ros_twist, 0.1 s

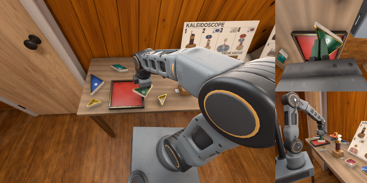R 353 147 82, 0 -1 -100, -97 -24 0, 3. Base. Head 1 57. Camera 10 168 568, 54 1 -84, 2 -100 0

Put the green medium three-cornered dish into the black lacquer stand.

twist: {linear: {x: -0.072, y: 0.098, z: -0.012}, angular: {x: 0.08, y: 0.01, z: 1.27}}
gripper: {position: 0.000}
cmd_vel: {linear: {x: 0.000, y: 0.000}, angular: {z: 0.00}}
head: {pan: 0.00, tilt: 0.00}
